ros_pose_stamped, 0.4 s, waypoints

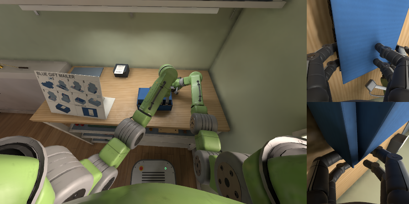R 683 -105 909, 36 64 -68, 2 73 69, 21, tips 19 -18 146, 18 19 146, -18 19 147, -18 -19 146. L 535 -71 963, 21 -1 -98, 98 -3 21, 64, tips 18 41 147, 18 -39 147, -18 -39 147, -18 43 146. Base. Head 0 55. Camera 106 -1 1527, 57 0 -82, 0 -100 0
right_pose: {position: {x: 0.6833, y: -0.1055, z: 0.9091}, orientation: {x: 0.077, y: 0.914, z: 0.362, w: 0.166}}
right_gripper: {position: 0.0213}
right_thumb: {thumb_x: 0.0189, thumb_y: -0.0183, thumb_z: 0.1460}
right_index: {index_x: 0.0184, index_y: 0.0190, index_z: 0.1465}
right_middle: {middle_x: -0.0184, middle_y: 0.0188, middle_z: 0.1467}
right_ring: {ring_x: -0.0184, ring_y: -0.0193, ring_z: 0.1462}
left_pose: {position: {x: 0.5350, y: -0.0710, z: 0.9633}, orientation: {x: 0.713, y: 0.694, z: 0.069, w: 0.077}}
left_gripper: {position: 0.0642}
left_thumb: {thumb_x: 0.0183, thumb_y: 0.0410, thumb_z: 0.1467}
left_index: {index_x: 0.0184, index_y: -0.0392, index_z: 0.1468}
left_middle: {middle_x: -0.0184, middle_y: -0.0388, middle_z: 0.1466}
left_ring: {ring_x: -0.0184, ring_y: 0.0426, ring_z: 0.1460}
base: {forward: 0.0000, left: 0.0000, turn_left: 0.000}
head: {pan: 0.000, tilt: 0.962}

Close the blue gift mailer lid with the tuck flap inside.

right_pose: {position: {x: 0.6833, y: -0.1055, z: 0.9091}, orientation: {x: 0.078, y: 0.914, z: 0.362, w: 0.166}}
right_gripper: {position: 0.0215}
right_thumb: {thumb_x: 0.0179, thumb_y: -0.0188, thumb_z: 0.1465}
right_index: {index_x: 0.0184, index_y: 0.0191, index_z: 0.1464}
right_middle: {middle_x: -0.0184, middle_y: 0.0192, middle_z: 0.1467}
right_ring: {ring_x: -0.0184, ring_y: -0.0200, ring_z: 0.1464}
left_pose: {position: {x: 0.5256, y: -0.0706, z: 0.9546}, orientation: {x: 0.716, y: 0.697, z: 0.016, w: 0.019}}
left_gripper: {position: 0.0499}
left_thumb: {thumb_x: 0.0183, thumb_y: 0.0355, thumb_z: 0.1456}
left_index: {index_x: 0.0184, index_y: -0.0347, index_z: 0.1458}
left_middle: {middle_x: -0.0184, middle_y: -0.0343, middle_z: 0.1456}
left_ring: {ring_x: -0.0184, ring_y: 0.0341, ring_z: 0.1462}
base: {forward: -0.0002, left: 0.0002, turn_left: 0.000}
